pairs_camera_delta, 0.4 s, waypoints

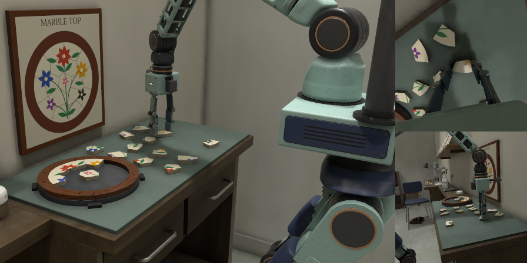R -118 -12 1418, -4 95 31, 66 -21 73, 55. Base. Camera 468, 4 -95 -31

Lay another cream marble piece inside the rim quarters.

position x=+1 y=-32 z=-11 rotation rx=+0.0 ry=+0.0 rz=+0.1 grip=-6
